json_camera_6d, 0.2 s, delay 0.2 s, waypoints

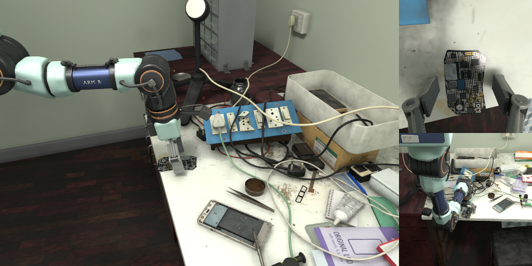R -52 66 729, 19 81 55, 5 56 -83, 72. Camera 475, -2 -83 -56
{"arm": {"position": [-0.052, 0.066, 0.729], "rotation": [0.980, -0.187, -0.070, 0.047, 0.556, -0.830], "gripper": 0.072}}

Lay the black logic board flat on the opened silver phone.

{"arm": {"position": [-0.052, 0.068, 0.731], "rotation": [0.979, -0.189, -0.071, 0.047, 0.556, -0.830], "gripper": 0.072}}
